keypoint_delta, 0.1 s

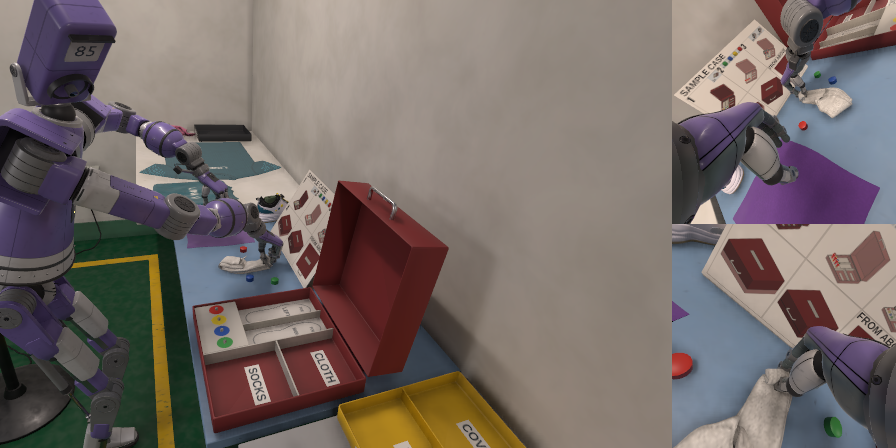R -162 789 1273, -6 100 -4, 87 7 50, 0, tips 15 37 125, 22 52 126, 8 52 127, -10 40 60. L -381 673 1409, 0 100 0, -98 0 21, 40, tips 15 -19 124, 23 -75 126, 6 -74 125, -10 -41 66. Base. Camera 806, 4 44 90, 99 -10 0

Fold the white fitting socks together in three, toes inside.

R495482497505500503498500499t503526490i498487495m496486493r500500498 L500500500496500501505500499t500500500i501499500m500500500r500500500 B500500500
